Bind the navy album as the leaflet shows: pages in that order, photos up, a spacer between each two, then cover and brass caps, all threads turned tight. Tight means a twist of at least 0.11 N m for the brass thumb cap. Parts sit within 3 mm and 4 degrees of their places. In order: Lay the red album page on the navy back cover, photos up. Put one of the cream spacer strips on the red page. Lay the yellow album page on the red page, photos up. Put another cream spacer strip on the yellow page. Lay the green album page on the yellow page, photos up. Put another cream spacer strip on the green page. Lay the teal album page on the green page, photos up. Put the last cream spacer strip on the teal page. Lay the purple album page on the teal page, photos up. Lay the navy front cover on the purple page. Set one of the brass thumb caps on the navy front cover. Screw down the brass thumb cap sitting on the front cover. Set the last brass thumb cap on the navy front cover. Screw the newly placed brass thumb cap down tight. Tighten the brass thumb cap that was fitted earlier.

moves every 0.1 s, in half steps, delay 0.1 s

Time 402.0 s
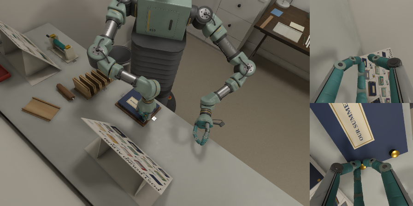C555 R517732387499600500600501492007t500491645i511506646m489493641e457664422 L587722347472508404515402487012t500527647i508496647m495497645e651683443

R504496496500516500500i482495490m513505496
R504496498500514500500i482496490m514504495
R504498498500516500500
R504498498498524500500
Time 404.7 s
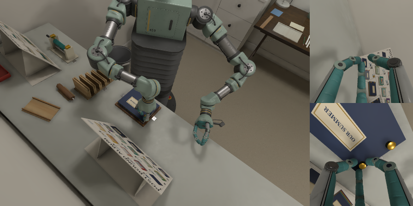C555 R517732387499600500594501467026t500480645i518511646m480506645e457666423 L587723347472508404515402487012t500527647i508496647m495497645e651683443

Rm501502501
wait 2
R502498498
R506498494498500498500
hold
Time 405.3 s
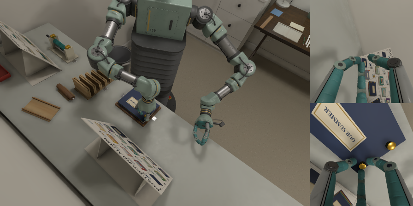C555 R517732387499600500594501467028t500479647i519511647m481511647e457666423 L587723347472508404515402487012t500527647i508496647m495497645e651683443

hold
R500496500
hold
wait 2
R498498502500492500500t500501499i498499499m502499499
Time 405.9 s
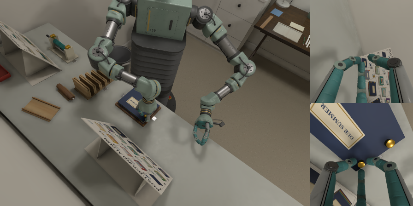C555 R518732386500600500594500467028t500479647i519511647m481511647e458666422 L587723347472508404515402487012t500527647i508496647m495497645e651683443

R496498504500482500500t500501500i499499500m501500500
R496498506500470500500
R496498506500454500500
R496498504498422500500
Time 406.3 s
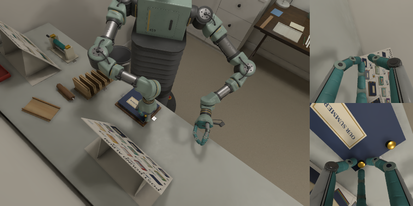C555 R518732386500600500597500474026t500480646i518510647m482510646e458665422 L587723347472508404515402487012t500527647i508496647m495497645e651683443

R496496504498388500500
R498496502498362500500
R498496502500358500500
R500498504500390500500
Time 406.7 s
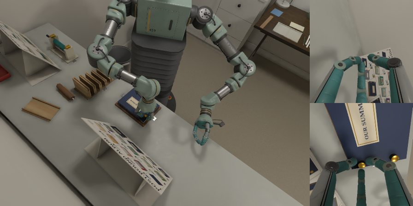C555 R518732386500600499597500523026t500480647i518510647m482511647e457662422 L587723347472508404515402487012t500527647i508496647m495497645e651683443

R498498502500434500500
hold
R498496502
hold
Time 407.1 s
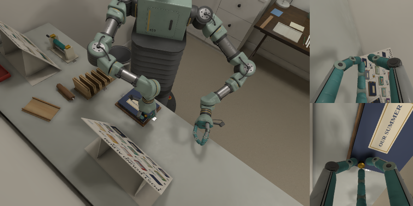C555 R518732386501600500576500565026t500480647i518510647m482511647e457659421 L587723347472508404515402487012t500527647i508496647m495497645e651683443

hold
Rt500504500i496498500m504498500
Rt500505500i495497500m504497500
Rt500505500i495497500m504497500
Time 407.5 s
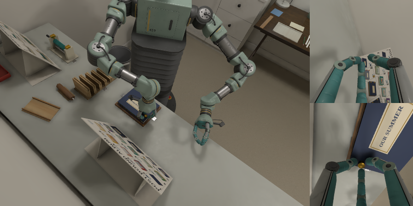C555 R518732386501600499576500566022t500481647i517510647m483510647e457659421 L587723347472508404515402487012t500527647i508496647m495497645e651683443

Rt500505500i495497500m505497500
Rt500505500i495497500m501500500
Rt500502499i496498498m504498498
Rt500507496i490494494m511494494
Rt500509494i486492491m514491491
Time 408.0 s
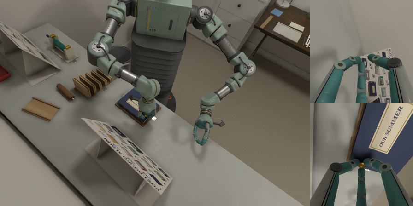C555 R518732386501600499576500565015t500486647i513507648m485509647e457659421 L587723347472508404515402487012t500527647i508496647m495497645e651683443

R500498502500502500500i487493492m514492492
R500496502500514500500m513492493
R500496502500526500500i488495493m513493493
R498496502500538500500t500509496
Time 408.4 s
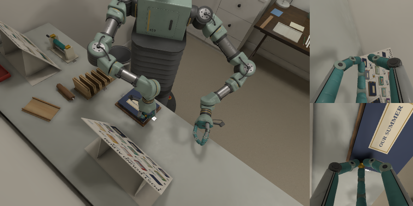C555 R518732386500600500577500564013t500486646i512506646m486508646e458659421 L587723347472508404515402487012t500527647i508496647m495497645e651683443

R498496502500542500500
R498496502500546500500
R498496504500546500500
R498496504500546500500i485496493m511490493
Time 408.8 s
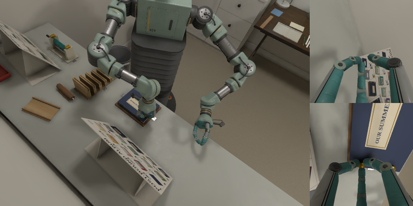C555 R518732386500600500588500547013t500487646i513505646m488509646e458660422 L587723347472508404515402487012t500527647i508496647m495497645e651683443

R498496504500546500500
R500496504500546500500i485497493m509489494
R500496502500546500500t500510495i483497491m510488492
R500496502500546500500t500511494i481497490m512486491
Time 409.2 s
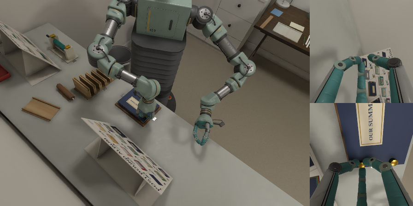C555 R518732386500600500597500524012t500486646i513504646m489510646e457662422 L587723347472508404515402487012t500527647i508496647m495497645e651683443

R500496502500544498500t500513493i480497489m513484490
R498496502498538498500i480498490
R498496502498528500500m512482490
R498496502500520500500i480500491
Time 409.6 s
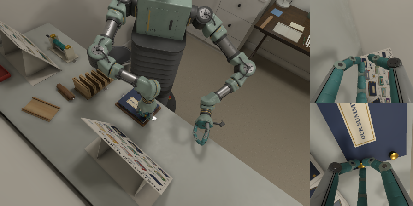C555 R518732387501600500600499501012t500487646i512503645m489511646e457663422 L587723347472508404515402487012t500527647i508496647m495497645e651683443

R498496502500518500500m511480490
R498496500500516500500
R498496500500516500500i480502491m511479489
R498498502500500500500
